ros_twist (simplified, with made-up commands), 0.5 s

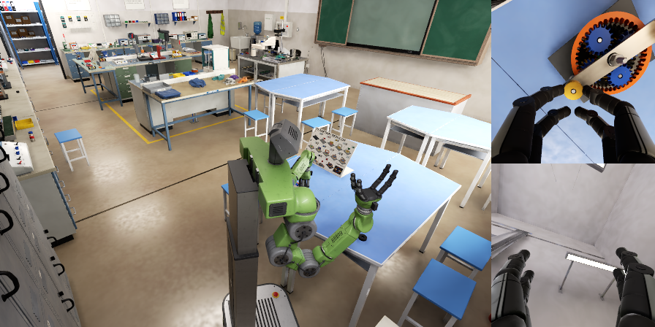R 325 -239 693, -9 -8 99, -99 -8 -9, 126, tips 18 -74 147, 18 74 147, -18 74 147, -18 -74 147. L 427 511 89, 0 0 -100, 17 99 0, 24, tips 19 20 147, 18 -20 146, -18 -11 144, -18 10 144. Base. Camera -294 -953 1233, 17 84 -51, 98 -20 0

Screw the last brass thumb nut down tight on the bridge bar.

right_twist: {linear: {x: 0.000, y: 0.000, z: 0.000}, angular: {x: 0.00, y: 0.00, z: 0.00}}
right_gripper: {position: 0.126}
right_thumb: {thumb_x: 0.000, thumb_y: 0.000, thumb_z: 0.000}
right_index: {index_x: 0.000, index_y: 0.000, index_z: 0.000}
right_middle: {middle_x: 0.000, middle_y: 0.000, middle_z: 0.000}
right_ring: {ring_x: 0.000, ring_y: 0.000, ring_z: 0.000}
left_twist: {linear: {x: -0.026, y: -0.025, z: -0.002}, angular: {x: 0.00, y: 0.00, z: -2.20}}
left_gripper: {position: 0.009}
left_thumb: {thumb_x: 0.000, thumb_y: -0.004, thumb_z: -0.003}
left_index: {index_x: 0.000, index_y: 0.003, index_z: -0.003}
left_middle: {middle_x: 0.000, middle_y: 0.006, middle_z: -0.002}
left_ring: {ring_x: 0.000, ring_y: -0.006, ring_z: -0.002}
cmd_vel: {linear: {x: 0.000, y: 0.000}, angular: {z: 0.000}}
